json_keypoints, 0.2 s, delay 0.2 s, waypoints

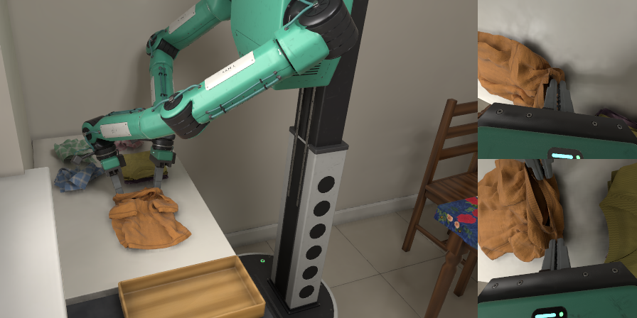R 396 -101 818, 22 29 -93, 1 -95 -30, 2. L 515 -99 815, -20 31 -93, 0 -95 -32, 3. Base. Camera 679 1141 1633, -36 -80 -49, -92 38 7
{"right": {"points": [369.6, -135.8, 929.9, 395.8, -90.2, 821.6, 396.0, -111.1, 815.0]}, "left": {"points": [538.8, -136.1, 926.9, 514.9, -109.4, 811.8, 514.9, -87.7, 819.2]}, "base": [0.0, 0.0, 0.000]}

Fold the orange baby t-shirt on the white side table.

{"right": {"points": [370.0, -152.1, 915.4, 396.0, -101.9, 808.9, 396.1, -122.5, 801.5]}, "left": {"points": [538.2, -140.1, 922.8, 515.0, -112.5, 807.8, 515.0, -91.5, 815.0]}, "base": [0.1, -0.2, 0.000]}
